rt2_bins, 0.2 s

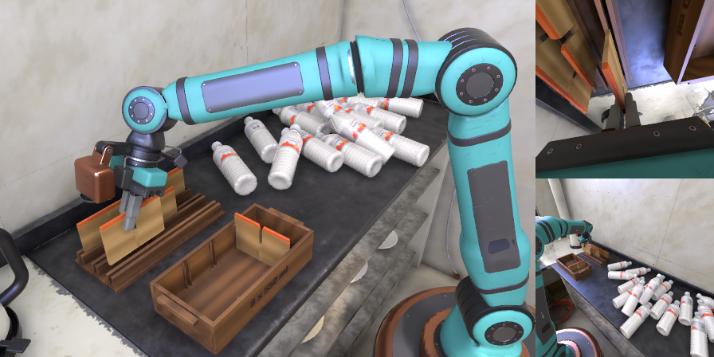R 780 347 128, 10 42 -90, -97 23 0, 5. Camera 265 850 676, 33 -76 -55, -91 -41 1

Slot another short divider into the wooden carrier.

0 119 128 157 128 128 108 255
